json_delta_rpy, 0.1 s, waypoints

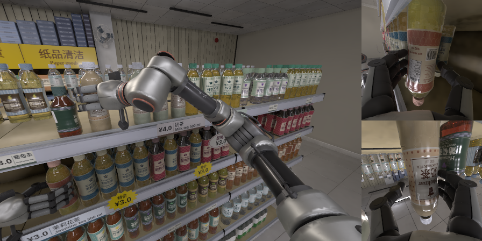R 649 -21 1563, 86 48 -14, -49 87 0, 69, tips 0 -46 145, 23 41 147, 0 41 147, -23 41 147. L 647 133 1275, 52 -84 -16, 85 52 0, 64, tips 0 44 145, 23 -38 147, 0 -38 147, -23 -38 147. Base. Camera 133 -44 1649, 83 -44 -35, -47 -88 0

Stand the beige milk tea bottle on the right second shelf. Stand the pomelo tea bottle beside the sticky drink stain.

{"right": {"position": {"x": -1.3, "y": -0.1, "z": 0.6}, "rotation": {"roll": 0.0, "pitch": -0.1, "yaw": 0.0}, "grip": 0.48, "thumb": {"thumb_x": 0.0, "thumb_y": 4.0, "thumb_z": 0.0}, "index": {"index_x": 0.0, "index_y": -5.0, "index_z": 0.0}, "middle": {"middle_x": 0.0, "middle_y": -5.0, "middle_z": 0.0}, "ring": {"ring_x": 0.0, "ring_y": -5.0, "ring_z": 0.0}}, "left": {"position": {"x": -1.0, "y": 0.4, "z": 0.4}, "rotation": {"roll": 0.4, "pitch": -0.5, "yaw": -0.4}, "grip": 0.44, "thumb": {"thumb_x": 0.0, "thumb_y": -5.0, "thumb_z": 0.0}, "index": {"index_x": 0.0, "index_y": 5.0, "index_z": 0.0}, "middle": {"middle_x": 0.0, "middle_y": 5.0, "middle_z": 0.0}, "ring": {"ring_x": 0.0, "ring_y": 5.0, "ring_z": 0.0}}, "base": {"forward": 0.0, "left": 0.4, "turn_left": 0.0}}
